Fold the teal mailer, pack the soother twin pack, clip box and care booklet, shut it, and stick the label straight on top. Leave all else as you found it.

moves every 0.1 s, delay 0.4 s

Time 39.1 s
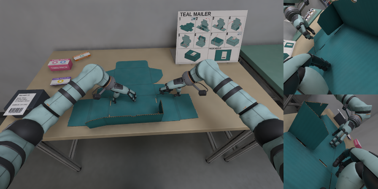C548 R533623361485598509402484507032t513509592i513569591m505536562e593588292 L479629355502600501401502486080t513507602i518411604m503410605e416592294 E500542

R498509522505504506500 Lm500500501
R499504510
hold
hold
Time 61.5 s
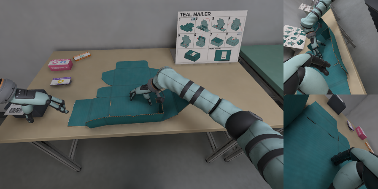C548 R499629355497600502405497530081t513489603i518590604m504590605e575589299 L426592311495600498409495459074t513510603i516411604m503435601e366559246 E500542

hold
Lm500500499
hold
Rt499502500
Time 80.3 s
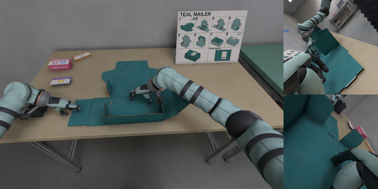C548 R499629355498600501405498530081t513492603i518590604m503590605e575588299 L423630337529596503405529493031t512491591i513430592m505463562e387595265 E500542

L504500501
Rm501497501
L502499500
L502494500
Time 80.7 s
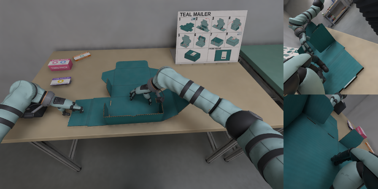C548 R499629355497600501405497530081t513493603i518590604m504590606e575589299 L425632337520598502402520493031t512491591i513430592m505463562e387594266 E500542

L502489500t501499500
L503484501500500501500
L506481501499500503500
L510482501499500508500
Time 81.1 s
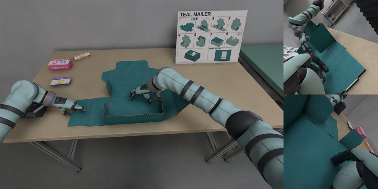C548 R499629355498600501405497530081t513492603i518590604m504590606e575589299 L426631337520598502402520493032t512492591i513430592m505463562e387595267 E500542

Rm500498501 L513485501499500514500t500497499
L515486501499500516500
Rt500502500 L513490501499500514500
L495502500499500502500t499496499
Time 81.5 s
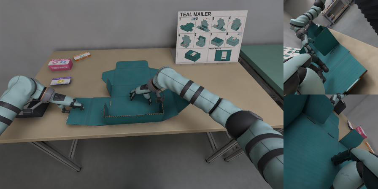C548 R499629355498600501405497530081t513492603i518590604m504589605e575589299 L427625338518598501402518493033t513492592i513430592m505463562e386591267 E500542

L478515498500500488500
Rm501498502 L478525498501500482500t499497499
L488528499502500483500t500500499
L499519500501500490500t500502500
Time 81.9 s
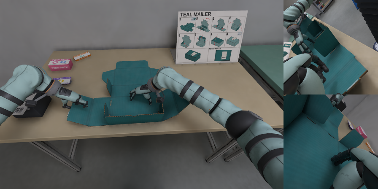C548 R499629355498600501405498530081t513492603i518590604m503589605e575588299 L431620338496600500400496492033t513493592i513430592m505463562e385585272 E500542

L506508501
L508501501
L507498501500500500500
L505490501500500496500
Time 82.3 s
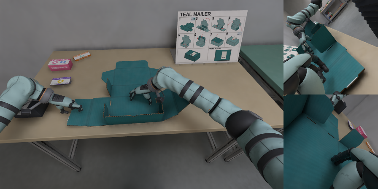C548 R499629355498600501405498530081t513493603i518590604m503590605e575588299 L424629337518598501402518493029t513489590i513430592m505463562e386592267 E500542

L504479500501500493500
L506470500501500491500
L510464501500500491500
L517462502500500495500
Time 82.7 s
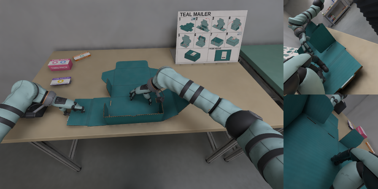C548 R499629355498600501405498530081t513493603i518590604m504590605e575588299 L426631337521598501402521493031t513491591i513430592m505463562e387594267 E500542

L523462502500500498500
L530463502
L535465503
L540468504
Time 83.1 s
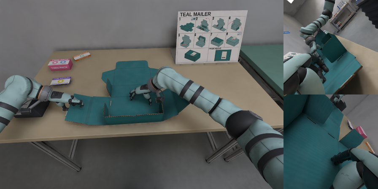C548 R499629355498600501405498530081t513493603i518590604m504590605e575588299 L429619338532595502406533493031t513491591i513430592m505463562e385591267 E500542

Rm500497502 L544472504
L547479504
L549486504
L551493504e526507522
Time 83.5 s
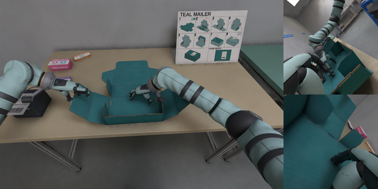C548 R499629355498600501405498530081t513493603i518590604m504590605e575588299 L442603339534594502406534493032t513491591i513430592m505463562e385587272 E500542

L551500504
L549508504t501499500
L546514503
L537515502
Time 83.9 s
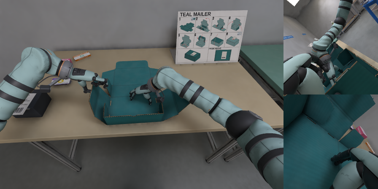C548 R499629355498600501405498530081t513493603i518590604m503590605e575588299 L462594340533594502406534493032t513491591i513430592m505463562e392585282 E500542

L522512502
L493497500
L467483498t499500500
L462482498
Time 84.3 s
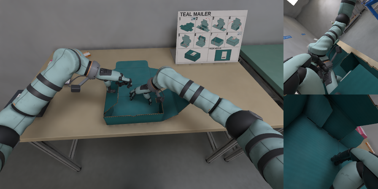C548 R499629355498600501405498530081t513493603i518590604m503590605e575588299 L484597341534594502406534493031t513491591i513430592m505463562e404589290 E500542

L468487498
L472490499t500501500
L473490501500500501500t500501500
L473487511499497506500
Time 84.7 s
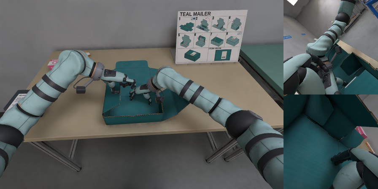C548 R499629355498600501405498530081t513493603i518590604m504590605e574588299 L482596341534594503406534493030t513490591i513430592m505463562e403588289 E500542

L473483522498494511500
L473482527498493513500
L475483526498494513500
L485489516499496508500
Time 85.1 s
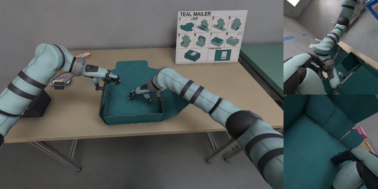C548 R499629355498600501405497530081t513493603i518590604m503590605e575588299 L470591341534594503406534493031t513491591i513430592m505463562e395584285 E500542

L495496505
Rm500496502
hold
L500499501500500501500
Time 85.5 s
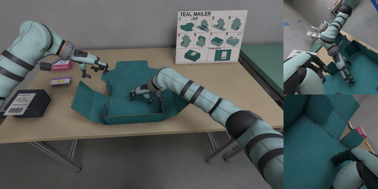C548 R499629355498600501405497530081t513493603i518590604m503590605e575588299 L457584351516599502403517484032t513491591i513430592m505463562e394571291 E500542

hold
hold
L500500500
hold
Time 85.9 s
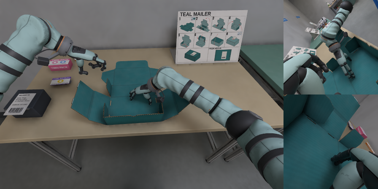C548 R499629355498600501405497530081t513493603i518590604m503590605e575588299 L456583352514599502403514482032t513491591i513430592m505463562e394569291 E500542

Lt500500501i500499502m500500501
Rm501496501 Lt501504508i501494509m499498513
Lt502510512i502486513m498485532
Lt499516510i503484509m498459539
Lt499514505i505491504m499451528
Lt500509501i504497500m500465511
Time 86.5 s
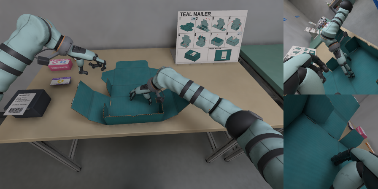C548 R499629355498600501405497530081t513493603i518590604m503590605e575588299 L456583352513599502403514482032t513491592i513429593m505463563e394569291 E500542

Lt500503500i502498500m500481501
Rm500496502 Lt500502500m500492500
hold
hold
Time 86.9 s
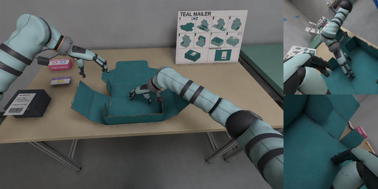C548 R499629355498600501405498530081t513492603i518590604m504590605e575588299 L456583352513599502403514482077t513507603i517412605m503423605e394569291 E500542

hold
Rm500496503
hold
hold
hold
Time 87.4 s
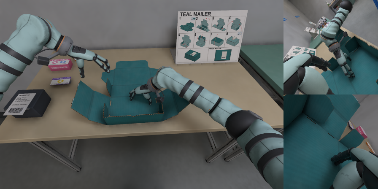C548 R499629355498600501405498530081t513492603i518590604m503590605e575588299 L456583352513599502403514482080t513510603i518411604m503411606e394569291 E500542

Rm501496502
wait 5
Rm500496501
hold
L500501501t500498501i500503501m500503500
L501507508500500502500t500492501i500508501m500508500
L503513515500499504500t500488501i500511501m500511500
L503516518500498505500t500489501i500512500m500511500
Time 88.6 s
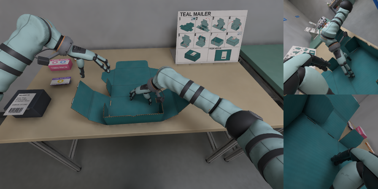C548 R499629355498600501405497530081t513493603i518590604m504590606e575588299 L456583352513599502403514482080t513510603i518411604m503411606e394569291 E500542

L502516518501498506500t500491501i500511500m500511500
L503516518501499506500t500495499i500511500m500512500
L503515518501499505500t500497498i500512500m500512500
L502516518501498505500t500494499i500512500m500512500
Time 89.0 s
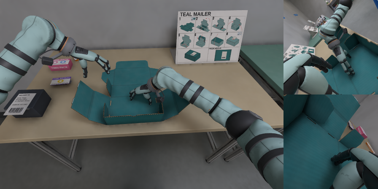C548 R499629355498600501405498530081t513493603i518590604m503590605e575588299 L456586356511599502402511482074t513505604i518419606m503418605e397569293 E500542

L502516518501498506500t500490500i500505500
Rm501496502 L503516518501499506500t500489500i500506500m500506500
L502518517501499506500t500489500m500504500
L502518515501498505500t500498499i500505499m500503499
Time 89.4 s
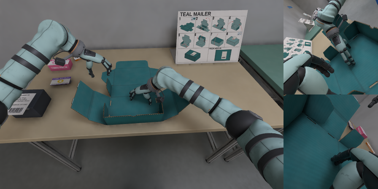C548 R499629355498600501405498530081t513493603i518590604m503590605e575588299 L457594364502600503402503480050t513495605i518433606m503432606e403570298 E500542

L502520513501498505500t501487497i500511497m500506498
L501522510501498506500t500497500i501500500m500501500
Rm500495503 L501523506501498506500t500492499i500503500m500502500
L501523503501499506500t499502501i500494501m500498501
